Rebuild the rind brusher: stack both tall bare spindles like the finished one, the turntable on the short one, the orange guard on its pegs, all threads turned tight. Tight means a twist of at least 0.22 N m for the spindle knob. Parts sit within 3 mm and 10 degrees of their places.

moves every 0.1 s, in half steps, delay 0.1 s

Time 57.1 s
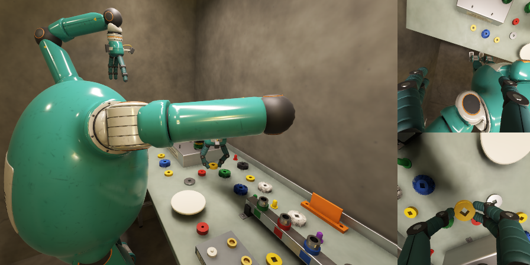C519 R517597434500600500400500497031t500476644i512524646m488524646e543528363 L410518479500600499566499425126t500575645i512426647m488426647e338482481

R481426576500516500500
R483426577500516500500
R482428579502516501500e474462572
R479430580502516501500t500518494i500485495
R480434582500516500500
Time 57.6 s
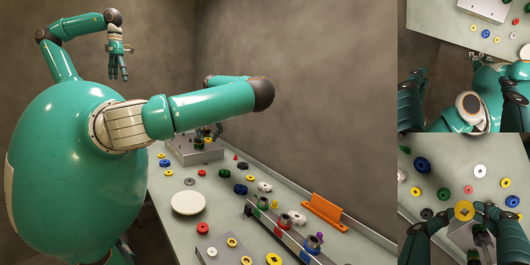C519 R512577455500600500401500512031t500476644i512524646m488524646e538519383 L410518479500600499566499425126t500575645i512426647m488426647e338482481

R480440587500516500500t500517494m500486495
R478448590500516500500i500486496m500486496
R478464595501518498500m500487496
R478482595501518498500
R482496574501512498500
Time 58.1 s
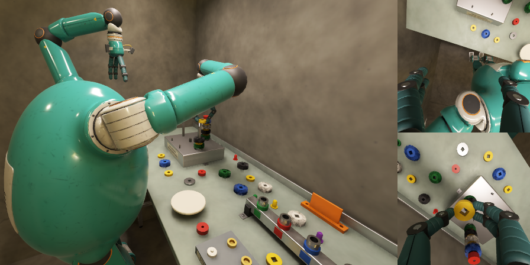C519 R505563480500600499404500528031t500475645i512524646m488523646e525513406 L410518479500600499566499425126t500575645i512426647m488426647e338482481

R489504549503508499500
R496506523e481498517
Re494494503
hold
hold
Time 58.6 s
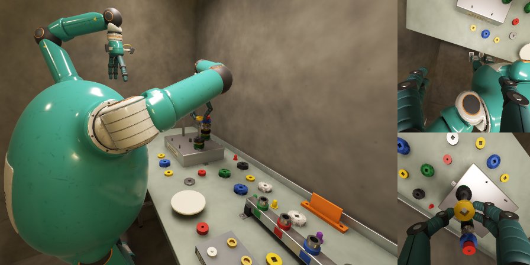C519 R503563489500600500406500533031t500475645i512524646m488523646e516513416 L410518479500600499566499425126t500575645i512426647m488426647e338481481

R502500501
hold
R500504500
R500514500500502500500
R502524501500504500500
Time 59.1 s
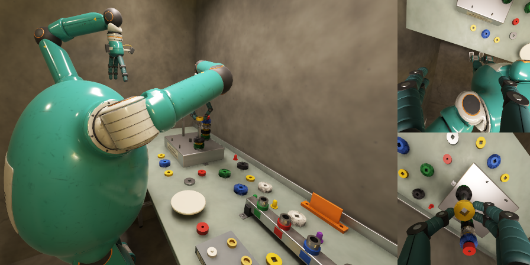C519 R503564489500600500406500533031t500475645i512524646m488523646e516513416 L410518479500600499566499425126t500575645i512426647m488426647e338481481

R500532500
R500536500
R500538500
R500540500
R500546500
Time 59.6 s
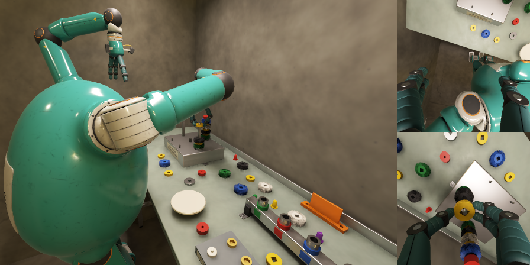C519 R503574489500600500406500534031t500475645i512524646m488523646e518518416 L410518479500600499566499425126t500575645i512426647m488426647e338481481

R500550500
R502554501
R502548501e504518502
R502534501
R502518501t500509498i500493498m500493498
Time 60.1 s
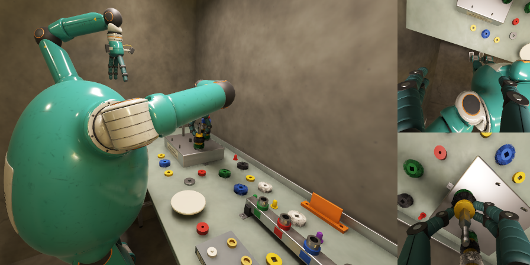C519 R503587489500600500406500534031t500475645i512524646m488524646e519525416 L410518479500600499566499425126t500575645i512426647m488426647e338481481

R502506501t500499500i500499500m500499500
Rt500498500i500501500m500501500
Rt500497500i500502500m500503500
Rt500497500i500503500m500504500
Rt500495500i500505500m500506500
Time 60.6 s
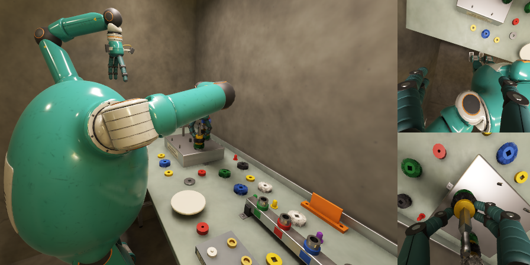C519 R503588490500600500406500534037t500473645i512527647m488526646e519526416 L410518479500600499566499425126t500575645i512426647m488426647e338481481

Ri500506500
hold
R496496491t500493500i500507500m500507500
R489488478500504500500t500488500i500511500m500512500
R490482456500506500500
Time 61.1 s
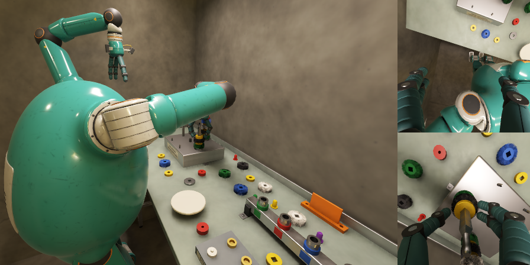C519 R503587488500600500406500535051t500466645i512534647m488533646e520525416 L410518479500600499566499425126t500575645i512426647m488426647e338481481

R497478427500510500500
R514486412499512502500
R537500411499512502500e551488419
R557514417497512501500
R566520422497512501500
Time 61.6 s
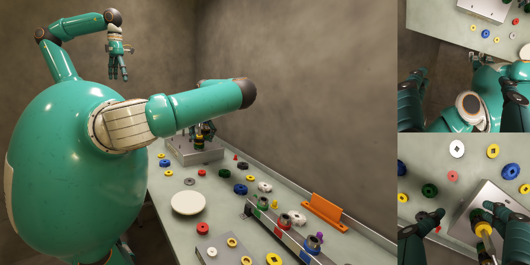C519 R508585468500600501410500544069t500457645i512542647m488542646e531521399 L410518479500600499566499425126t500575645i512426647m488426647e338482481

R569522424500512500500
R571522425500512500500
R570522427500512500500e522504418
R570524427498512499500e516502420
R568522426498510499500e513504423
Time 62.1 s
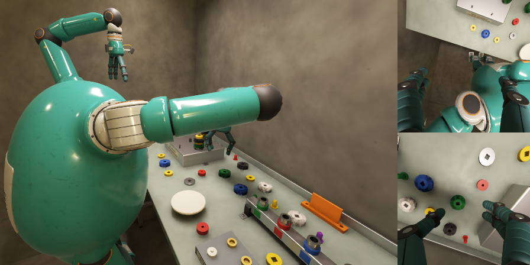C519 R527591447500600501416499554069t500457645i512543647m488542646e541523376 L410518479500600499566499425126t500575645i512426647m488426647e338482481

R569524424499510502500e508506422
R570522427500512500500
R571522425498512499500
R568524426498512499500
R570522427500512500500
